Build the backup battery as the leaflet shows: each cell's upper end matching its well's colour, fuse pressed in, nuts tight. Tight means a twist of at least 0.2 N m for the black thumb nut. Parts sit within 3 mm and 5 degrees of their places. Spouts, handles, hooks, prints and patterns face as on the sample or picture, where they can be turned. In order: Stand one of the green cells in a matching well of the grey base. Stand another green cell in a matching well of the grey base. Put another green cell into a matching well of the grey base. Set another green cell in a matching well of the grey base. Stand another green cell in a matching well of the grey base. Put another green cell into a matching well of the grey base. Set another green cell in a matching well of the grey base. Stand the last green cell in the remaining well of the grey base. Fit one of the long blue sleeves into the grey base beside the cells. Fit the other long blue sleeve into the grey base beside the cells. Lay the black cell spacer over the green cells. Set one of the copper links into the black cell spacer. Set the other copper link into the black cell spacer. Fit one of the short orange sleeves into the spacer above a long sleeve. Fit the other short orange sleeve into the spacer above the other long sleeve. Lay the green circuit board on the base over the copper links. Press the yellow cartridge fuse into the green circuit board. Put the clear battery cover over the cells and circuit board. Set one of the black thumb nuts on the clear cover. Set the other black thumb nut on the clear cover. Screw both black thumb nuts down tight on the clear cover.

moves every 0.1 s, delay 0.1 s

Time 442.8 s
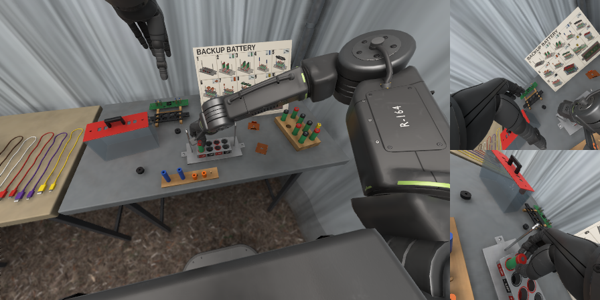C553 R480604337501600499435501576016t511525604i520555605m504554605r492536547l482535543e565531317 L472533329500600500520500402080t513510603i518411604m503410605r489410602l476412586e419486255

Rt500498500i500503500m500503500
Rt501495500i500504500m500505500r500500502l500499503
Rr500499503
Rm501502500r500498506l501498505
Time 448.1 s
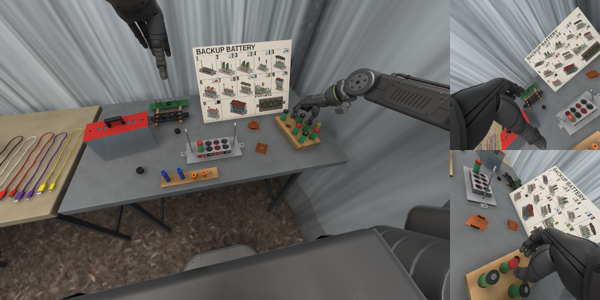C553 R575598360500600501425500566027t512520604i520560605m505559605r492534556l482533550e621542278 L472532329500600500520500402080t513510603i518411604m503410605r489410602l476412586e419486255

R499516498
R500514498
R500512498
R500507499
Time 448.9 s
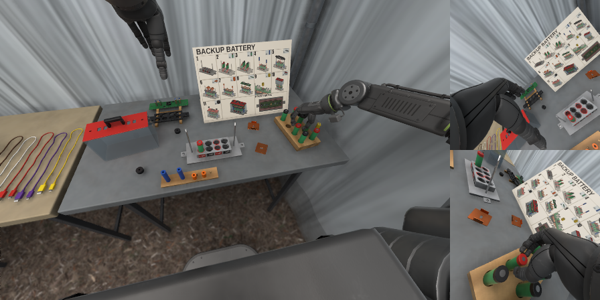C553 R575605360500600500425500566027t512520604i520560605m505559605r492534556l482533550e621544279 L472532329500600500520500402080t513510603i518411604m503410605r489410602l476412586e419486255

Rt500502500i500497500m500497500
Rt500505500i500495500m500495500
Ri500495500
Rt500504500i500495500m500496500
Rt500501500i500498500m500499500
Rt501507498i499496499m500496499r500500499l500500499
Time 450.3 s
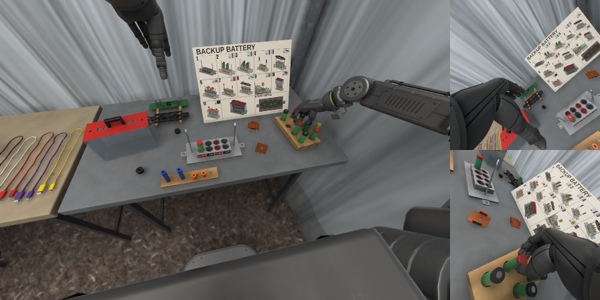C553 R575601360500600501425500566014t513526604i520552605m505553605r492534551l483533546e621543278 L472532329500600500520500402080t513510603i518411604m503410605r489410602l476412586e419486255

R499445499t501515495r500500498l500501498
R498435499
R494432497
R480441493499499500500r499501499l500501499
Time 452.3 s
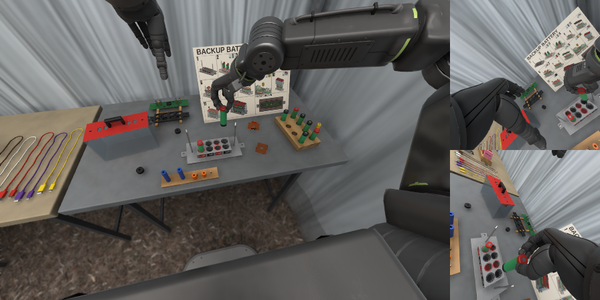C553 R499571341501600500425501566014t512526604i519552605m505553605r492535547l482535543e588517304 L472532329500600500520500402080t513510603i518411604m503410605r489410602l476412586e419486255

R495537497
R499522498
R500510499i499493498m500491496r500501500
R500503499500500500500
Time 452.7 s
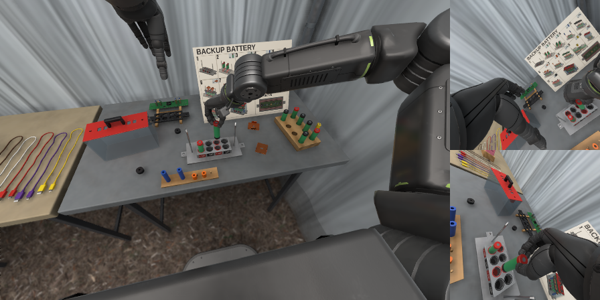C553 R495584340500600500425500566014t512526604i519552605m505553605r492535547l482535543e584521308 L472532329500600500520500402080t513510603i518411604m503410605r489410602l476412586e419486255

hold
hold
hold
hold
hold
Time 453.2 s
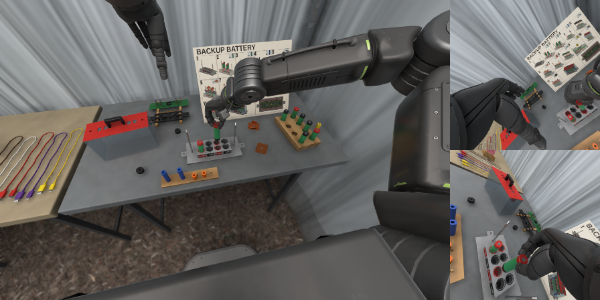C553 R495585340500600500425500566014t512526604i520552605m506553605r492536547l482535543e584522308 L472532329500600500520500402080t513510603i518411604m503410605r489410602l476412586e419486255

hold
hold
hold
R501499499
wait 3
R499502500
R499507501501500500500
R499515500
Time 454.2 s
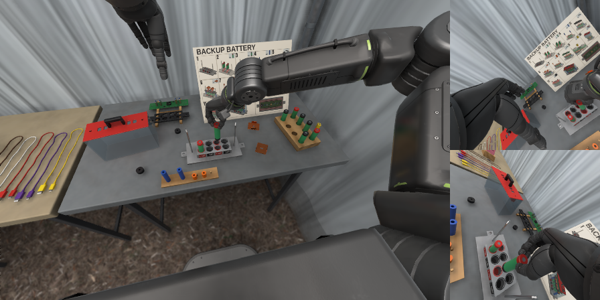C553 R495585340500600500425500566014t512526604i520552605m506553605r492536547l482535543e584522308 L472532329500600500520500402080t513510603i518411604m503410605r489410602l476412586e419486255

R500523499
R500528499e497512506
R500529499
R500522499
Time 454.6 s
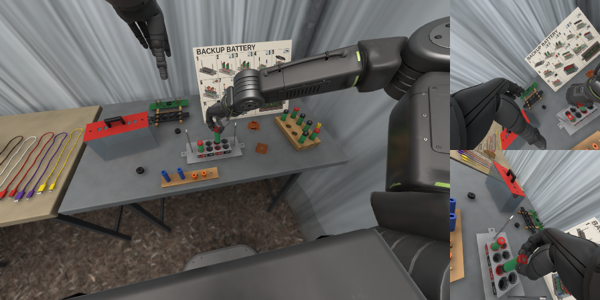C553 R495592340500600501425500566014t512526604i520552605m506553605r492536547l482535543e583525310 L472532329500600500520500402080t513510603i518411604m503410605r489410602l476412586e419486255

R500516499
R500510499
R500509499
R499510499
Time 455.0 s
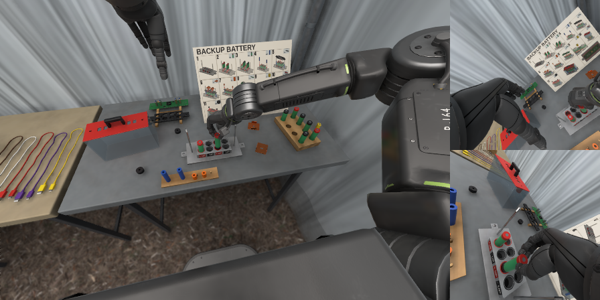C553 R495599340500600501425500566014t512526604i520552605m506553605r492536547l482535543e582528311 L472532329500600500520500402080t513510603i518411604m503410605r489410602l476412586e419486255

R499512498
R500512498
R500511499
hold
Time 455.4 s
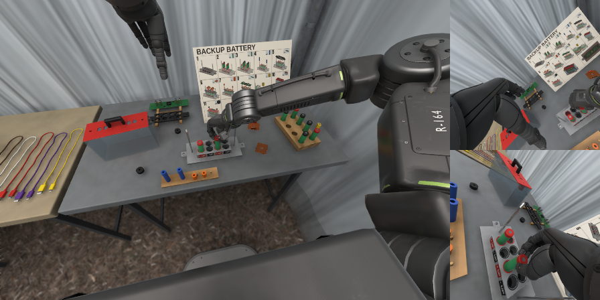C553 R495603340500600501425500566014t512526604i520552605m506553605r492536547l482535543e582531312 L472532329500600500520500402080t513510603i518411604m503410605r489410602l476412586e419486255

hold
hold
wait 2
Rt500508498i500497499m499495498
Rt501500500i500499500m500499500
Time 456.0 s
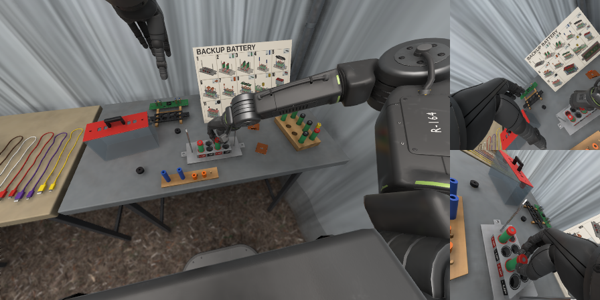C553 R495604340500600501425500566014t512526604i520552605m506553605r492536547l482535543e582532312 L472532329500600500520500402080t513510603i518411604m503410605r489410602l476412586e419486255

Rt500499500i500501500m500501500
Rt500499500i500502500m501502500
Rt500499500i500503500m500503500
Rt500498500i500503500m500503500
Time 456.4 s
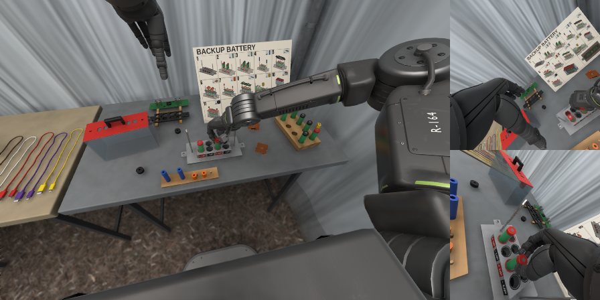C553 R495604340500600501425500566018t513524604i520554605m506555605r492536547l482535543e582532312 L472532329500600500520500402080t513510603i518411604m503410605r489410602l476412586e419486255

Rt500495500i500505500m500504500r500500501l500500502
Rt500496500r500498505l500499502
Rt500497500r500499504l500498505
Rl500499503
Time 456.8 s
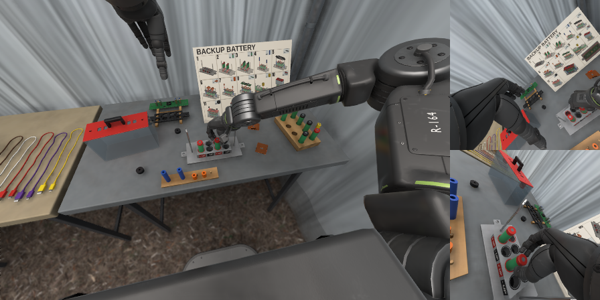C553 R495604340500600501425500566027t512520604i520559605m506559605r492535550l482534545e582532312 L472532329500600500520500402080t513510603i518411604m503410605r489410602l476412586e419486255

Rr500498503
Rr500498503l500500501
Rl500500501
R500499499l500500501
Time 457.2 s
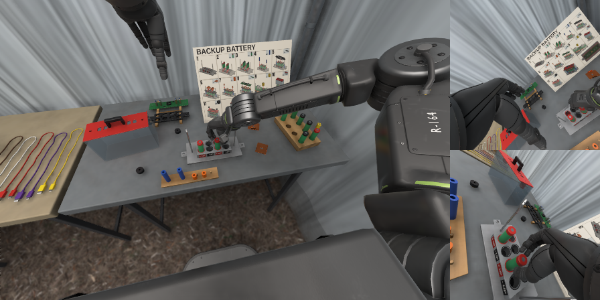C553 R495604340500600501425500566028t512519604i520559605m506560605r492533554l482533548e582532312 L472532329500600500520500402080t513510603i518411604m503410605r489410602l476412586e419486255

R500494499r500501501l501500501
R501487499l501500501
R505474502r500501501l500500501e506483493
R513460506500499500500l500500501e514476487
R522450511500498500500e521474482
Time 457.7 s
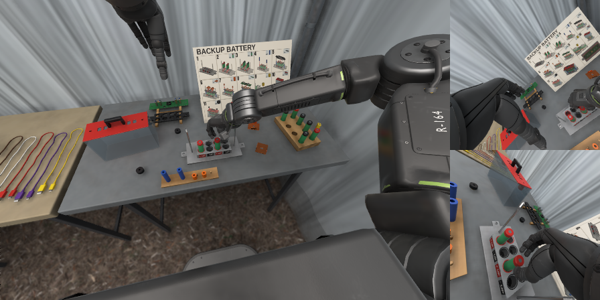C553 R496601341500600501425500566028t512519604i520559605m506560605r492534555l482533549e583530311 L472532329500600500520500402080t513510603i518411604m503410605r489410602l476412586e419486255

R529446514e528478478
R537452518500498500500e530488478
R546464523500498500500e533499478
R553477528500497500500e534510480
